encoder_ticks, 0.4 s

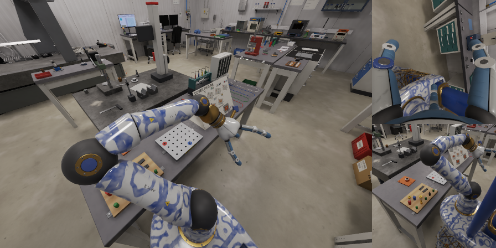R joints 130 -51 56 131 -9 56 129, 98 -278 292, -63 -49 -60, -76 51 39, 142, tips 0 -82 147, 71 41 147, -71 41 147. Torso joints 525. Base. Camera 5 101 685, 58 -45 -68, -62 -79 0
3528,1471,2683,3543,1949,2684,3520,142,0,-82,147,71,41,147,-71,41,147,525,0,0,2048

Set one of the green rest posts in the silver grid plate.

3526,1470,2682,3544,1949,2684,3520,142,0,-82,147,71,41,147,-71,41,147,525,33,-57,2109
